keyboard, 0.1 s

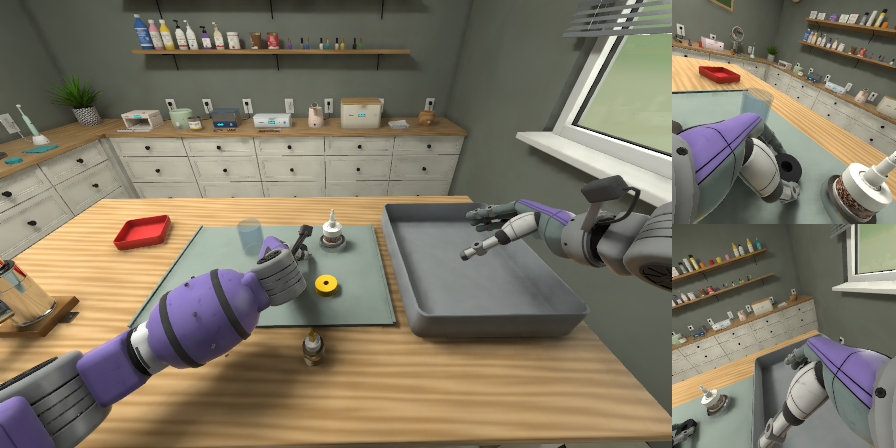R 233 261 339, -67 64 37, 48 0 88, 96, tips 15 -12 123, 21 106 124, 4 106 125, -13 107 122. L -97 410 464, 40 63 66, 86 0 -51, 26, tips 15 -17 124, 15 -72 125, 7 -44 71, -10 -40 63. Base. Head 1 35. Camera 436, 0 58 81, 100 0 0

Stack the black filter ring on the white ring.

L> r1 x15 thumb 0 -1 0 middle 0 0 -1
